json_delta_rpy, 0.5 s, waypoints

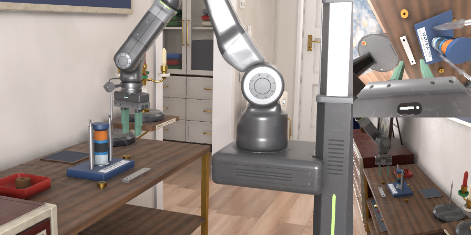R 478 36 147, 1 0 -100, 96 -26 1, 42. Base. Camera -297 1435 476, 40 -90 -18, -91 -41 0

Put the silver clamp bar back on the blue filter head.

{"arm": {"position": {"x": -17.1, "y": 0.0, "z": -95.2}, "rotation": {"roll": 0.1, "pitch": 0.2, "yaw": 15.1}}, "base": {"forward": -0.1, "left": -0.1, "turn_left": 0.0}}
